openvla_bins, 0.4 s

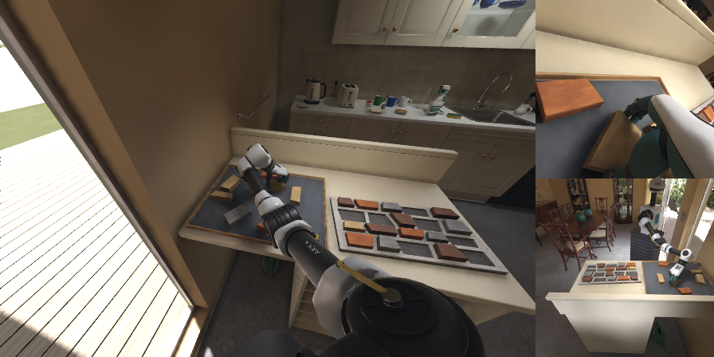R 40 26 860, -2 80 61, 86 -30 42, 74, tips 15 2 125, 23 93 125, 6 90 125, -10 40 62, -21 40 56. Base. Head -38 36. Camera 1463, 2 -79 -61

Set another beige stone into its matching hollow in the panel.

130 105 109 129 121 123 158 128 128 128 128 128 128 128 128 128 128 128 126 128 128 127 128 128 128 128 128
